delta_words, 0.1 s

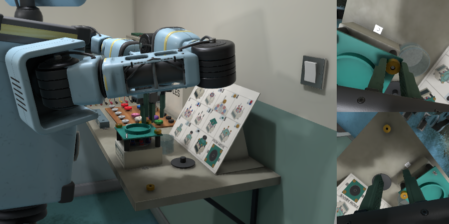R -40 309 1092, 0 100 0, -99 0 14, 35. L -73 399 1313, 0 100 0, 83 0 55, 23. Base. Camera 529, 0 27 96, 100 -1 0

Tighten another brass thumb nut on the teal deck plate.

R right 0 L down 2 near 1 cw 28 close 6 B500500500
